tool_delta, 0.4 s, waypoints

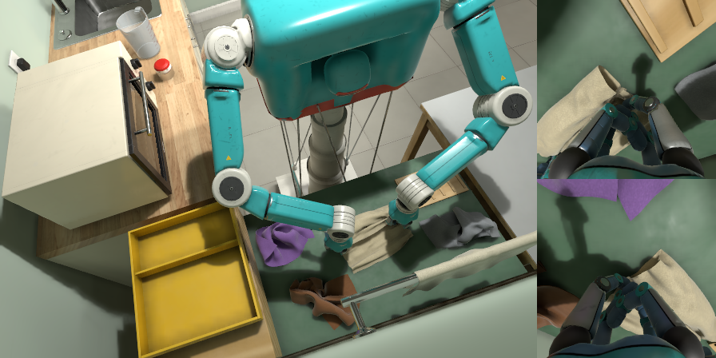R 79 1006 281, 0 100 0, 93 0 37, 0, tips 0 -2 119, -17 0 78, 0 9 123, 11 0 101. L 272 1005 354, 0 100 -1, 92 0 39, 0, tips 0 2 118, -18 0 77, 0 -9 123, 11 0 98. Base. Camera 1773, -12 88 46, 99 14 0

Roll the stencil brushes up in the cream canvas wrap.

R501499500500500500500t500505496i500500501m500492496r503500497 L500502501500500500500t500506502i500500502m500508496r504500495 B500500500
